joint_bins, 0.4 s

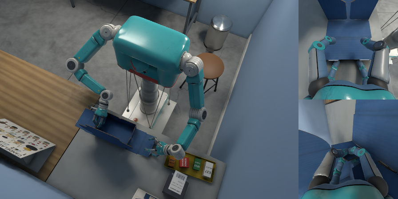R joints 49 39 -78 109 -6 -72 -44, 517 -130 50, 86 9 -51, -43 67 -61, 0, tips 0 -6 122, 7 0 122, 0 8 122, -7 0 122. L joints 24 30 -5 80 81 -89 59, 472 242 34, 4 -77 -64, -69 -49 54, 76, tips 0 46 123, 46 0 123, 0 -43 123, -43 0 123. Torso joints 443. Base. Camera 806 362 1435, -40 -18 -90, -45 89 2

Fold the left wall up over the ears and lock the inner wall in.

128 128 128 128 128 128 128 0 128 128 128 128 128 128 128 128 128 128 128 128 139 124 125 160 125 123 173 163 128 128 128 128 128 128 128 128 128 129 128 128 128 128 128 128
